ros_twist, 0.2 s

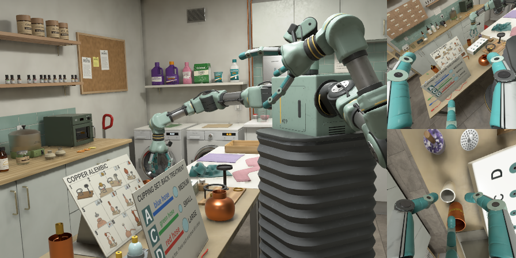R 442 -657 135, 3 -5 -100, -6 100 -5, 59, tips 0 -38 147, 33 19 146, -33 19 146. L 374 261 570, 40 -82 -40, -86 -49 14, 142, tips 0 82 147, 71 -41 147, -71 -41 147. Base. Camera 915 1178 569, -34 -93 -13, -94 35 -4

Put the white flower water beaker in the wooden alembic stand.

right_twist: {linear: {x: 0.026, y: -0.029, z: -0.007}, angular: {x: 0.12, y: 0.11, z: -0.17}}
right_gripper: {position: 0.060}
right_thumb: {thumb_x: 0.000, thumb_y: 0.000, thumb_z: 0.000}
right_index: {index_x: 0.000, index_y: 0.000, index_z: 0.000}
right_middle: {middle_x: 0.000, middle_y: 0.000, middle_z: 0.000}
left_twist: {linear: {x: 0.000, y: 0.000, z: 0.000}, angular: {x: 0.00, y: 0.00, z: 0.00}}
left_gripper: {position: 0.142}
left_thumb: {thumb_x: 0.000, thumb_y: 0.000, thumb_z: 0.000}
left_index: {index_x: 0.000, index_y: 0.000, index_z: 0.000}
left_middle: {middle_x: 0.000, middle_y: 0.000, middle_z: 0.000}
cmd_vel: {linear: {x: 0.000, y: 0.000}, angular: {z: 0.00}}
